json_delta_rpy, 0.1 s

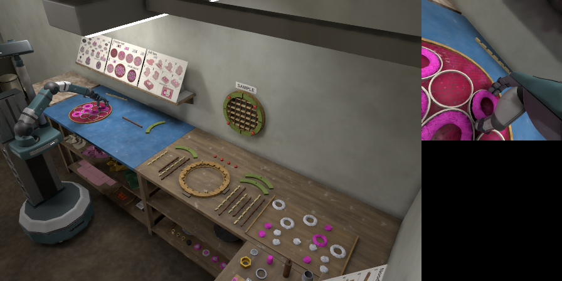R -74 706 29, 0 0 -100, -16 99 0, 66, tips 16 6 124, 24 86 125, 7 88 125. Base. Camera 2134 -620 1393, -49 64 -59, 80 60 -1

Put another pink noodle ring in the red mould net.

{"arm": {"position": {"x": 0.0, "y": 0.2, "z": 2.7}, "grip": 0.73, "thumb": {"thumb_x": 0.1, "thumb_y": -2.9, "thumb_z": 0.0}, "index": {"index_x": -0.2, "index_y": 2.7, "index_z": 0.0}, "middle": {"middle_x": 0.0, "middle_y": 3.1, "middle_z": 0.1}}}
